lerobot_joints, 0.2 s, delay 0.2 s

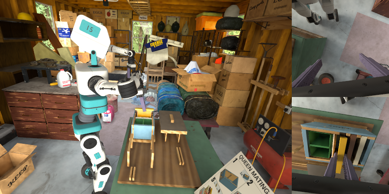R joints -47 109 60 138 92 -89 91, 354 -303 189, 23 -13 -97, 47 88 -1, 19. L joints 139 37 -126 100 -54 82 -131, 439 199 266, 0 0 -100, 0 100 0, 128. Torso joints 394. Base. Camera -101 -1201 689, 42 83 -37, 90 -44 5
{"right_j1.pos": -46.5, "right_j2.pos": 109.2, "right_j3.pos": 60.0, "right_j4.pos": 137.8, "right_j5.pos": 92.4, "right_j6.pos": -89.0, "right_j7.pos": 91.4, "right_grip.pos": 15, "left_j1.pos": 138.7, "left_j2.pos": 36.6, "left_j3.pos": -126.3, "left_j4.pos": 100.3, "left_j5.pos": -53.6, "left_j6.pos": 82.1, "left_j7.pos": -131.4, "left_grip.pos": 100, "t1.pos": 393.6, "forward.pos": 0.0, "left.pos": 0.0, "turn_left.pos": 0.0}

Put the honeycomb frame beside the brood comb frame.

{"right_j1.pos": -48.0, "right_j2.pos": 109.6, "right_j3.pos": 53.0, "right_j4.pos": 140.1, "right_j5.pos": 84.6, "right_j6.pos": -83.9, "right_j7.pos": 94.6, "right_grip.pos": 7, "left_j1.pos": 138.7, "left_j2.pos": 36.6, "left_j3.pos": -126.3, "left_j4.pos": 100.4, "left_j5.pos": -53.6, "left_j6.pos": 82.0, "left_j7.pos": -131.3, "left_grip.pos": 100, "t1.pos": 394.2, "forward.pos": 0.0, "left.pos": 0.0, "turn_left.pos": 0.0}
